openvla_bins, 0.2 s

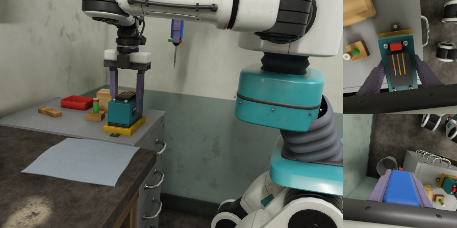R 22 -283 1164, -7 95 29, -16 28 -95, 42. L -136 -23 936, -7 95 30, 97 13 -20, 65. Base. Camera 329, 7 -95 -29

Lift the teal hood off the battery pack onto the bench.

128 128 128 128 128 128 64 128 127 128 128 128 128 110 128 128 128
